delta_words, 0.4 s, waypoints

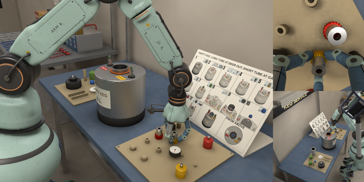R 142 536 716, 0 100 1, 56 0 83, 25, tips 0 -20 146, 18 11 146, -18 10 147. Base. Camera 556, 0 43 90, 100 -1 0

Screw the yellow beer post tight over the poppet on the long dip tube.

R left 35 up 99 away 33 ccw 20 close 15t500509496i487492493m512494495
